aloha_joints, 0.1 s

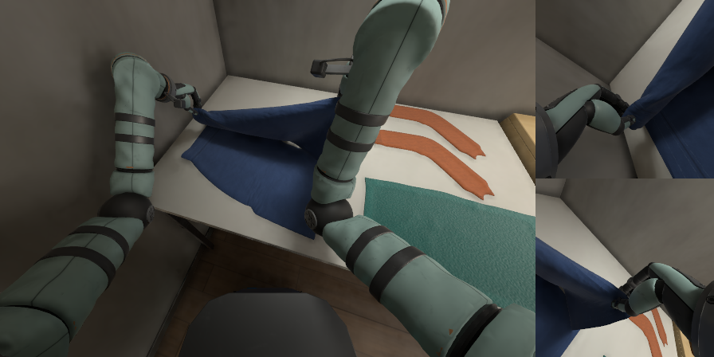R joints 73 -11 15 113 37 -164 72, 568 -164 989, 10 -4 -99, 95 -28 11, 0, tips 14 26 105, 18 39 104, 3 40 105. L joints 62 22 8 82 57 -105 26, 695 231 869, 11 -3 -99, -95 29 -11, 0, tips 16 -36 102, 19 -50 105, 5 -47 105. Torso joints 140. Base. Head 0 42. Camera 208 2 1233, 54 0 -84, 0 -100 0
[1.088, 0.377, 0.136, 1.431, 0.995, -1.830, 0.447, 0.00, 0.016, -0.036, 0.102, 0.019, -0.050, 0.105, 0.005, -0.047, 0.105, 1.269, -0.191, 0.270, 1.979, 0.642, -2.863, 1.265, 0.01, 0.014, 0.026, 0.105, 0.018, 0.039, 0.104, 0.003, 0.040, 0.105, 0.140, 0.000, 0.000, 0.000, -0.001, 0.732]

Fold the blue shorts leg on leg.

[1.097, 0.376, 0.131, 1.408, 0.985, -1.814, 0.438, 0.00, 0.016, -0.057, 0.091, 0.016, -0.030, 0.096, 0.004, -0.037, 0.100, 1.267, -0.177, 0.270, 1.964, 0.650, -2.848, 1.264, 0.01, 0.016, 0.059, 0.089, 0.014, 0.019, 0.092, 0.004, 0.031, 0.100, 0.140, -0.014, 0.004, 0.000, -0.001, 0.732]
